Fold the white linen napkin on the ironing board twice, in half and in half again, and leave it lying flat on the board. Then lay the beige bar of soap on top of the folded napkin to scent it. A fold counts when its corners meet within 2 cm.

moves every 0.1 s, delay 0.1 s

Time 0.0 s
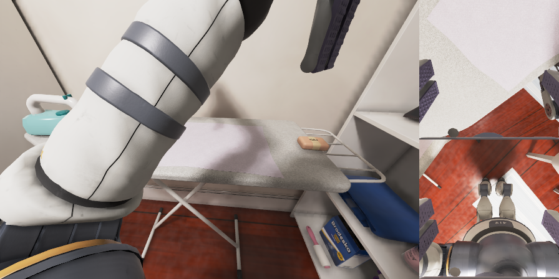C533 R531505270500600500564500423120e552477213 L476529357500600500564500423120e501489297

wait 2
L500503499498501501500
L501506497496503502500
L502511494493506503500e499500502
L502514491490509504500e497498502
L502517489487512505500e496498502
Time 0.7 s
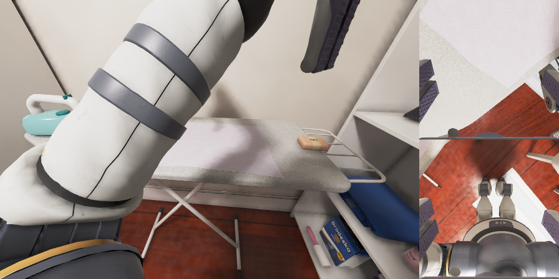C533 R531505270500600500564500423120e552477213 L476532355497600494560497420120e502490298

L502518488484515506500e496500505
L504519487482518507500e495500506
L505518486481521507500e495500506
L505517486481524507500e496500505
L505515487481527508500e496500505
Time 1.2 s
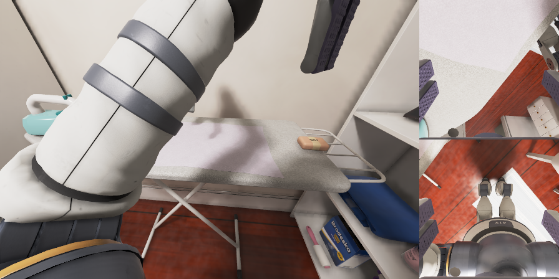C533 R531505270500600500564500423120e552477213 L478542348478592467532475409120e499490300

L507512490481530508500e495500505
L510509493481534508500e495500505
L510503498481538507500e494499505
L510496502480544507500e493497504
L510496506481543506500e490497506
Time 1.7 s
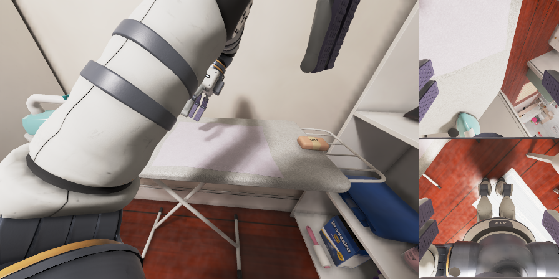C533 R531505270500600500564500423120e552477213 L482545346444574463483446418120e497489303

L509513501485528506500e485501515
L507533492491512505500e480506525
L508542486495504503500e474508529
L513538484499503500500e471509528
L518531484503503496500e470510527
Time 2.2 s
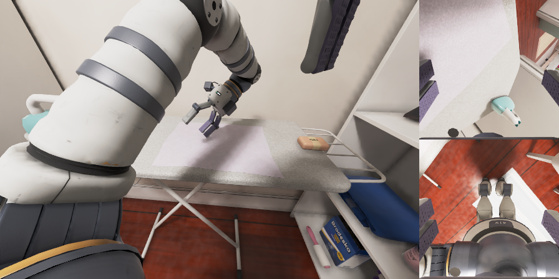C533 R531505270500600500564500423120e552477213 L487558342430564470466433434120e487492313

L522525486506503493500e470511524
L525519488508503489500e469512523
L528513490509502486500e468514522
L528508490511498483500e466515521
L527504489513491481500e464517520
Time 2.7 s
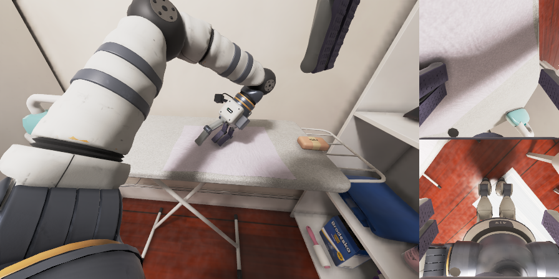C533 R531505270500600500564500423120e552477213 L498565337442580485454452426115e472497324

L524499489514485480500e464517517
L521493492513482479500e465517514
L519488495511481479500e467516511
L516485497510481480500e470516509
L513484499508482482500e474515507
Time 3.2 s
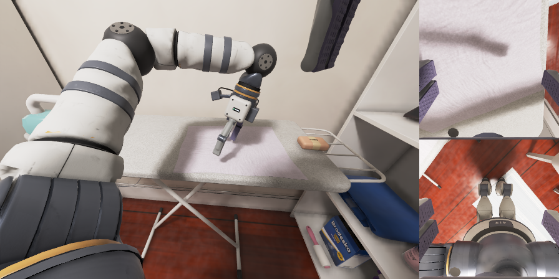C533 R531505270500600500564500423120e552477213 L509561334476597493467485407120e456505330

L510484501507484484500e478513505
L508485502505486486500e481510503
L505488502504489489500e486508502
L504491501502492492500e490506501
L502494501501496495500e493505501
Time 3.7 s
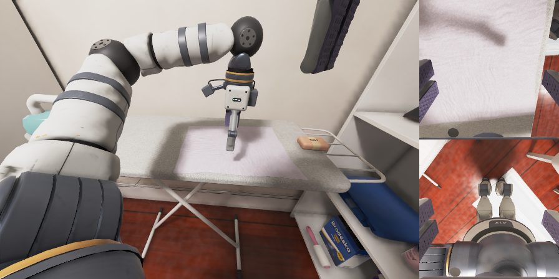C533 R531505270500600500564500423120e552477213 L512555334497600500486499401120e448509331

hold
hold
hold
L513509499500498501460
L525517499500497500500
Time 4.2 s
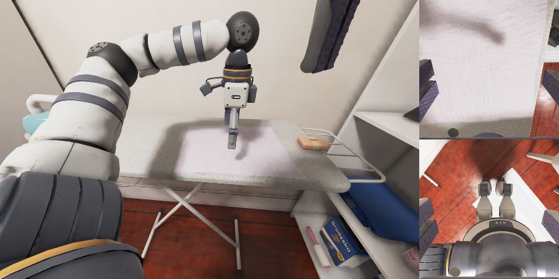C533 R531505270500600500564500423120e552477213 L514554334500600500489500401120e448510332

L533522499500497500500
L533522500500497500500
L532521499501496499500
L530520499501496499500
L520514499
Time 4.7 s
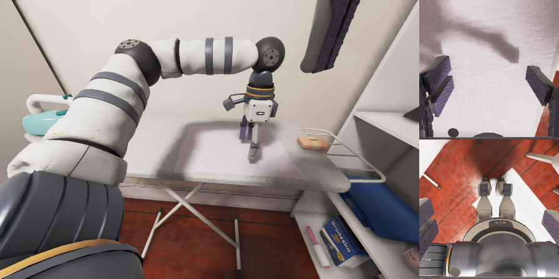C533 R531505270500600500564500423120e552477213 L529565334499600500495500400080e462509332

L510507500
L502501500
hold
hold
L500501500
L500503500
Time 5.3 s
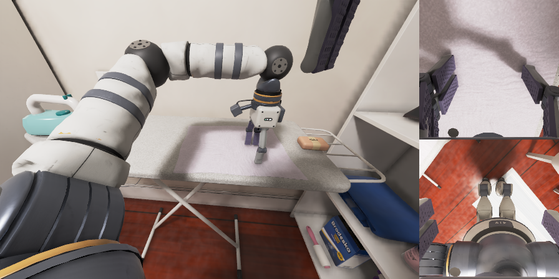C533 R531505270500600500564500423120e552477213 L531566334500600500496500400080e464509332

L500506500
L500507500
L500507500
L500506500
L500500500
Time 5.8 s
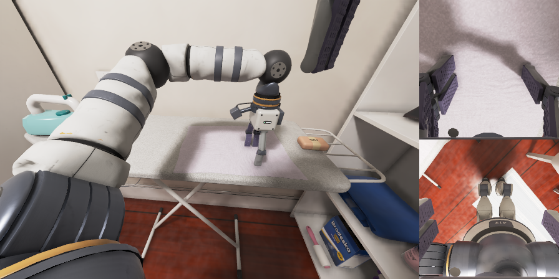C533 R531505270500600500564500423120e552477213 L532568334500600500496500400081e464510333

hold
L500500501
hold
hold
hold
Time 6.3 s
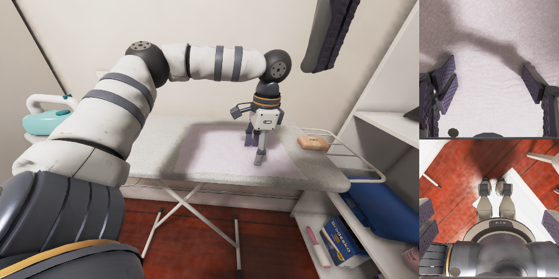C533 R531505270500600500564500423120e552477213 L532568334500600500496500400081e464510332

L499501495500502500500
L498501487500506500500
L498502479500510500500
L498502475500511500500
L498502479500509500500
